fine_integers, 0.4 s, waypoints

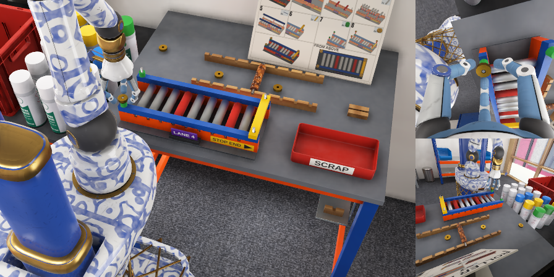R 330 94 104, 0 0 -100, 79 -62 0, 39, tips 0 -28 146, 24 13 146, -24 13 147. Base. Camera -529 -518 1077, 61 25 -75, 36 -93 -1
33032,9363,10351,28233,13739,-79,3874,0,-2764,14615,2369,1336,14614,-2381,1329,14654,0,0,0

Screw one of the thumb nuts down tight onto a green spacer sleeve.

33025,9441,10422,18499,25446,-189,3871,0,-2774,14612,2378,1345,14609,-2410,1350,14665,0,1,1
